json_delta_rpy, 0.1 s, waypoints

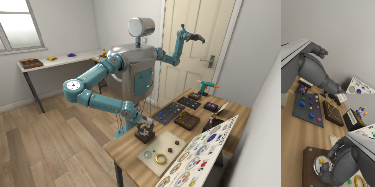R 404 -273 35, 0 1 -100, 59 80 1, 8, tips 18 30 107, 18 64 108, 6 44 74. L 354 347 497, 45 -86 -24, -89 -46 -2, 96, tips 15 12 123, 21 -106 124, 4 -106 125. Base. Camera 783 -726 636, -59 64 -49, 73 68 0

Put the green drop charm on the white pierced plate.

{"right": {"position": {"x": 4.9, "y": -3.5, "z": 16.4}, "rotation": {"roll": 0.0, "pitch": 0.0, "yaw": -0.4}, "thumb": {"thumb_x": 0.0, "thumb_y": 0.1, "thumb_z": 0.0}, "index": {"index_x": 0.0, "index_y": 0.0, "index_z": -0.1}, "middle": {"middle_x": 0.0, "middle_y": 0.1, "middle_z": 0.2}}, "left": {"position": {"x": -0.2, "y": 0.0, "z": 0.3}, "rotation": {"roll": 0.0, "pitch": -0.1, "yaw": 0.1}}, "base": {"forward": 0.2, "left": 0.0, "turn_left": 0.0}}
